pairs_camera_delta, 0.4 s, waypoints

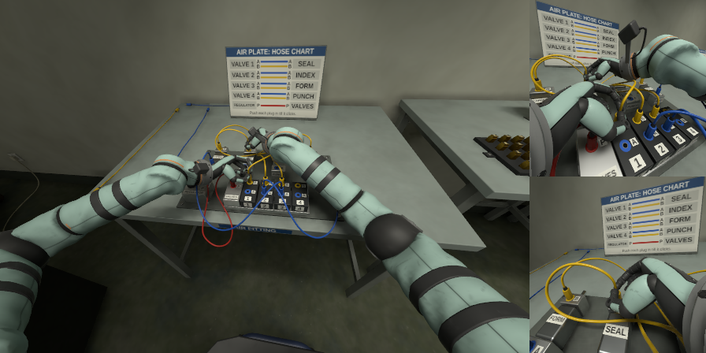R -61 -113 601, -75 25 61, 25 -75 61, 0, tips 16 30 90, 16 45 91, 6 37 57. L -38 -1 494, 84 46 30, -18 75 -64, 0, tips 17 -31 90, 21 -44 91, 6 -37 57. Base. Head 9 33. Camera 425, -3 -70 -72

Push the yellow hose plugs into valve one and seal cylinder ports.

R: position x=+1 y=+10 z=+16 rotation rx=-0.4 ry=+0.0 rz=+0.0 grip=+1 thumb thumb_x=+0 thumb_y=+8 thumb_z=-4 index index_x=+2 index_y=-8 index_z=-4 middle middle_x=+0 middle_y=+0 middle_z=-3 | L: position x=+2 y=+10 z=+15 rotation rx=-0.3 ry=-0.1 rz=+0.1 thumb thumb_x=-1 thumb_y=-7 thumb_z=-2 index index_x=-3 index_y=+6 index_z=-4 middle middle_x=+0 middle_y=+0 middle_z=-3 | base forward=+0 left=+0 turn_left=+0.0
